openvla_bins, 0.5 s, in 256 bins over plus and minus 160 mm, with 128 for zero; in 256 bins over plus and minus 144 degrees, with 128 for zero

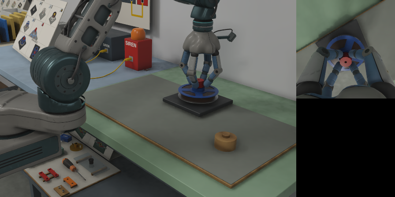R 161 -57 1111, 0 92 38, -54 32 -78, 30, tips 0 -23 157, 25 0 157, 0 26 158, -25 0 158. Base. Camera 1308, 0 -92 -38

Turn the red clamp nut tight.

128 128 128 128 77 107 63 128 126 128 129 128 128 128 128 128 126 128 128 128 128 128
